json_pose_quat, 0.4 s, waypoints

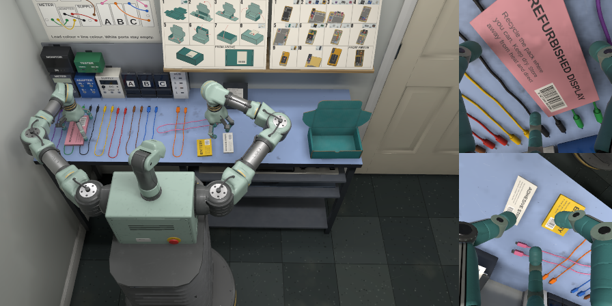R 467 -200 946, 0 -7 -100, -2 100 -7, 52, tips 0 -34 147, 29 17 147, -29 17 147. L 573 449 825, 0 0 -100, -1 100 0, 131, tips 0 73 147, 63 -37 146, -64 -37 147. Base. Camera -679 -273 2421, 57 1 -82, 1 -100 -1
{"right": {"position": [0.467, -0.200, 0.946], "rotation": [0.000, 0.011, -0.999, 0.035], "gripper": 0.052, "thumb": [0.000, -0.034, 0.147], "index": [0.029, 0.017, 0.147], "middle": [-0.029, 0.017, 0.147]}, "left": {"position": [0.573, 0.449, 0.825], "rotation": [0.002, 0.007, -1.000, 0.001], "gripper": 0.131, "thumb": [0.000, 0.073, 0.147], "index": [0.063, -0.037, 0.146], "middle": [-0.064, -0.037, 0.147]}, "base": [0.000, 0.000, 0.000]}

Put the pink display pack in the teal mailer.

{"right": {"position": [0.466, -0.201, 0.946], "middle": [-0.030, 0.018, 0.147]}, "left": {"position": [0.573, 0.449, 0.813], "rotation": [0.000, -0.001, -1.000, 0.000], "gripper": 0.130, "index": [0.063, -0.036, 0.147], "middle": [-0.063, -0.036, 0.147]}, "base": [0.000, 0.001, 0.000]}
